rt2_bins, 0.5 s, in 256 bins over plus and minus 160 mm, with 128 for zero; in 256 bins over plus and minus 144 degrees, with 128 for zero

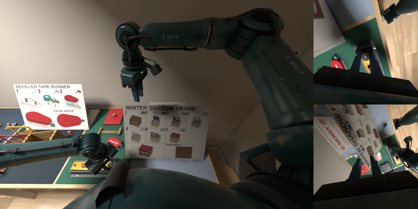R 452 -51 342, 0 0 -100, -83 56 0, 26. L 333 140 60, 0 -1 -100, -62 79 -1, 25. Base. Head -17 43. Camera 108 -24 609, 70 -21 -68, -29 -96 0

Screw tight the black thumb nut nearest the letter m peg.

0 128 128 128 128 128 128 195 128 128 128 128 128 94 216 128 128 128 128 128
